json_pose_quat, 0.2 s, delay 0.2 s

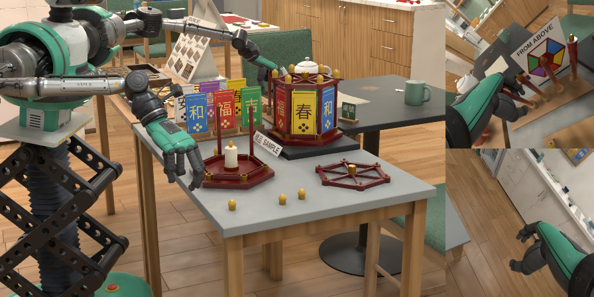R 512 -461 914, 1 -1 -100, 87 -50 2, 50, tips 15 14 124, 24 79 125, 6 80 125, -10 40 66, -22 39 59. L 581 582 863, 0 -1 -100, -87 -49 0, 24, tips 15 -27 124, 24 -66 126, 6 -66 125, -10 -40 66, -22 -39 59. Base. Camera 830 -1666 1398, -18 93 -32, 98 18 -3
{"right": {"position": [0.512, -0.461, 0.914], "rotation": [0.009, 0.865, 0.502, 0.003], "gripper": 0.050, "thumb": [0.015, 0.014, 0.124], "index": [0.024, 0.079, 0.125], "middle": [0.006, 0.080, 0.125], "ring": [-0.010, 0.040, 0.066], "little": [-0.022, 0.039, 0.059]}, "left": {"position": [0.581, 0.582, 0.863], "rotation": [0.001, 0.863, -0.504, 0.003], "gripper": 0.024, "thumb": [0.015, -0.027, 0.124], "index": [0.024, -0.066, 0.126], "middle": [0.006, -0.066, 0.125], "ring": [-0.010, -0.040, 0.066], "little": [-0.022, -0.039, 0.059]}, "base": [0.000, 0.000, 0.000]}

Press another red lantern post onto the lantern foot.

{"right": {"position": [0.512, -0.462, 0.914], "gripper": 0.051, "thumb": [0.015, 0.013, 0.124], "little": [-0.021, 0.039, 0.059]}, "left": {"gripper": 0.014, "thumb": [0.015, -0.031, 0.124], "index": [0.024, -0.059, 0.126], "middle": [0.006, -0.061, 0.125]}}
